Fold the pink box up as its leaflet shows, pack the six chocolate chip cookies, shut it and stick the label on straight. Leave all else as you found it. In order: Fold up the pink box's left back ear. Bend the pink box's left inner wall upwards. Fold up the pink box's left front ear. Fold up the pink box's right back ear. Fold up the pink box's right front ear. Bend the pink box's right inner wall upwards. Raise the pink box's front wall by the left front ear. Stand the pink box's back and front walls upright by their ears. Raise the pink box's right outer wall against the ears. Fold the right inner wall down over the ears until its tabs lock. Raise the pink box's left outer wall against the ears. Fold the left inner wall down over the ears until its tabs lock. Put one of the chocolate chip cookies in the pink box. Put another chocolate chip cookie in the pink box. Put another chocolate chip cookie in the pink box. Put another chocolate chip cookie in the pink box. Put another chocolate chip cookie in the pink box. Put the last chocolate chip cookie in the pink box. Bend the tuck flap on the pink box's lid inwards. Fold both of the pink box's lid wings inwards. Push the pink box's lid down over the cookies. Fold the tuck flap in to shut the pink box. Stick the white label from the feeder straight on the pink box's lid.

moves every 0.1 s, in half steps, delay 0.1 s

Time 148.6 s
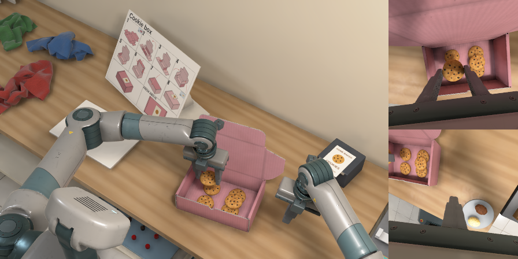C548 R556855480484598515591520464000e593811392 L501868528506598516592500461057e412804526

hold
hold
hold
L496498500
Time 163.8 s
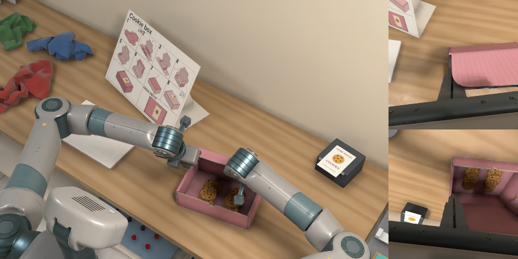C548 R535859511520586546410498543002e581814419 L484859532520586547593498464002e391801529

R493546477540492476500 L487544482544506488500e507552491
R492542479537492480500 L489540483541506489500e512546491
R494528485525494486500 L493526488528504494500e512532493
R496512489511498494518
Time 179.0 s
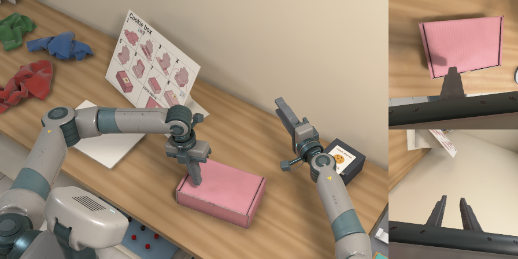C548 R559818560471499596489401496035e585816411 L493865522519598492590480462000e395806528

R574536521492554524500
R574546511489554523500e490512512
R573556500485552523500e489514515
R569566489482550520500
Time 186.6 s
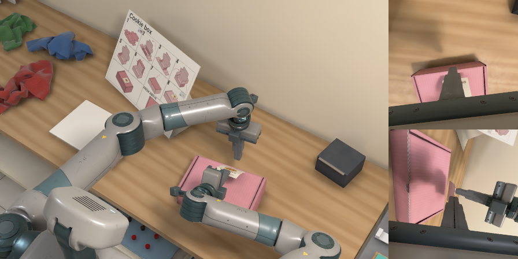C548 R515853522536550579521414546000e567825433 L525864546503600506591500459000e443796513

hold
hold
R497498499
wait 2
R496516495
R494534489 L497498497
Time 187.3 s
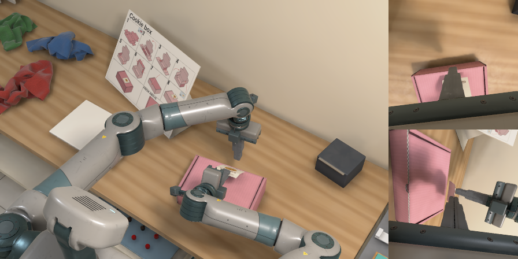C548 R515854522536550579521414546000e567825433 L525864546503600506591500459000e443796513

R493550486 L494502489
R492550484 L488508479496500501500
R491550482 L478520457493500503500
R489548481 L471532440489500504500e478526510
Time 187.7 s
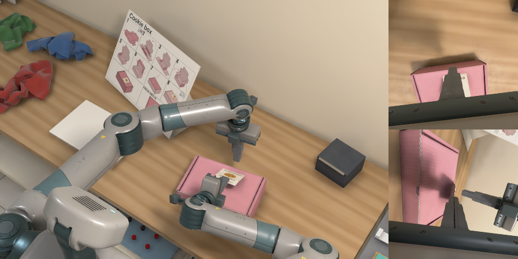C548 R514862520536550579521414546000e566831431 L524866543502600505591500459000e441797514

R488550479 L471544440491500504500e478532510
R489546481 L478550453e485530506
R493534486 L486546473496500501500
L493536486
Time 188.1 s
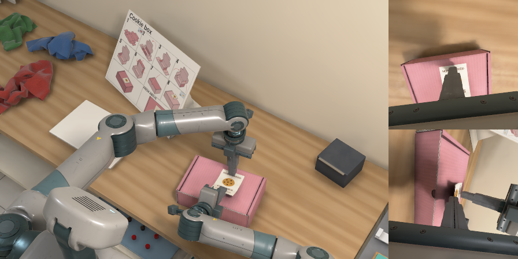C548 R512871517536550579521414546000e565836428 L520874534500600501591500458000e437802516

R499500496 L497520497
R496494495500500500514
R493492488500500500510
R490492478500500500497 L497512499
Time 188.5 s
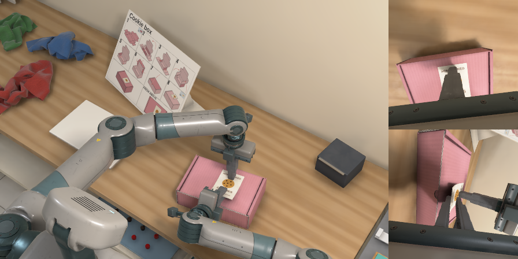C548 R512871516536550579521413546010e565837428 L520875534500600500591500458000e437803515

R486490463e498500501 L497506499
R487486447 L497498499
R506470431498500501500 L497484497
R536452425494500502500 L494472489
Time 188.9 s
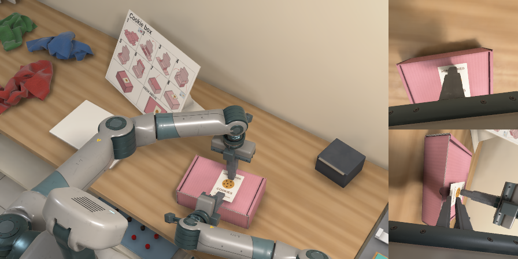C548 R511869508535550579521414546011e566837427 L520875534500600500591500458000e437803516

R572442435485502506500 L482474462
R594442450474502510512 L470492437
R609446466467502514500e588396427 L472516442
R614448474463500516524 L484528468
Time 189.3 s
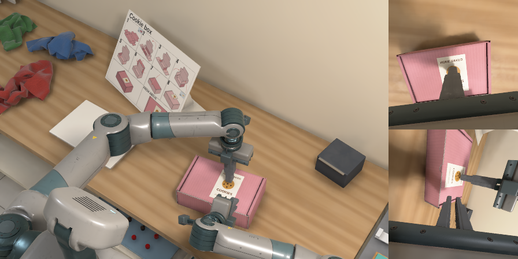C548 R525859498533561572525421556023e579826416 L517873526500600501591500458000e431803518

R616450478461500517500 L494524489
R616452480462500518511 L497510497
R614450481462500518500 L497488499
R608452481464500518512 L495474493
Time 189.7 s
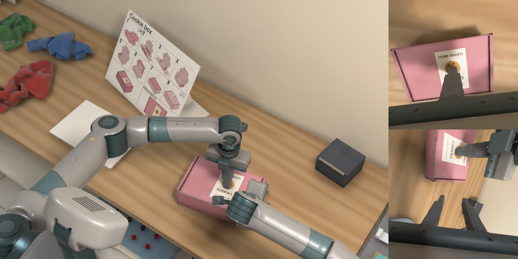C548 R546851495526579556532439572046e591808402 L516875525500600500591500459000e431805518

R578462486473500512500 L484472468e490484508
R543476490484500508500 L470484443
R515490494 L470508443
L478524465
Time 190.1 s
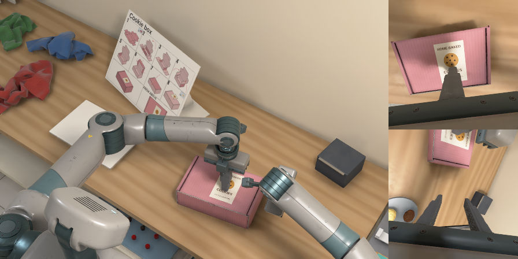C548 R557847493520587545536451579058e594801396 L513872518500600501591500458000e427803520

R499498498 L491530486
R499500498500500500503 L497526499
R497498499 L501514502
hold
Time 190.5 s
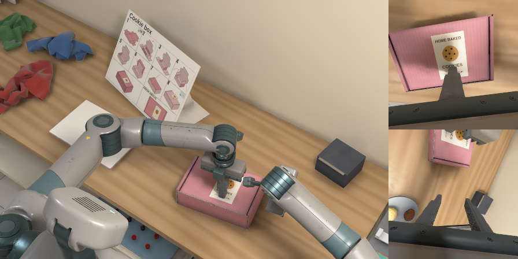C548 R557846493520587545536451579061e594801396 L512876517500600500591500459000e427806520

hold
hold
hold
hold
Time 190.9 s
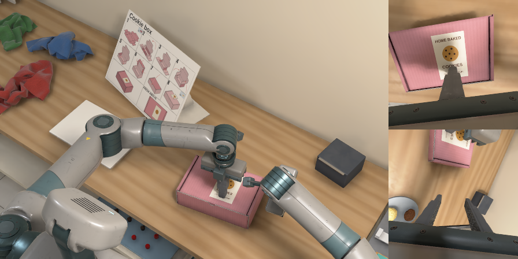C548 R556846493520587545536451579061e594801396 L512876517500600500591500459000e427806520

hold
L499470503
L496428508500500500514
L489390523500500500510
L479380540500500500510
L468388557e478430515
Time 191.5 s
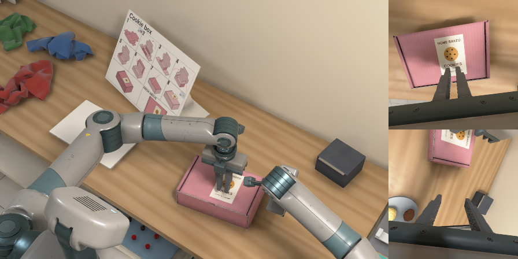C548 R557847493520587545536451579061e594801396 L512864519500600500591500459010e426798522

L466396570500500500516e481436511
L465404577e480442510
L466406579500500500513e483446506
L466412575
